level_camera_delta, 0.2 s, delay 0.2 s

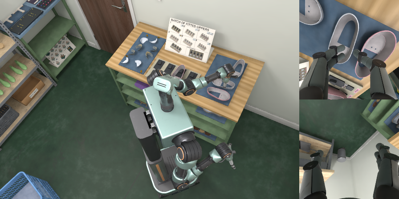R 318 1560 429, 35 93 12, -7 -10 99, 126, tips 0 -75 146, 12 74 147, -12 74 147. L 375 1629 1037, 4 98 18, -16 19 -97, 20, tips 0 19 145, 12 -18 147, -12 -18 147. Base. Camera 1726, -12 86 49, 99 14 0

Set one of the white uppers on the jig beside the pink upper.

R500500500 L529505483503517500499t500500500i500500500m500500500 B500500500
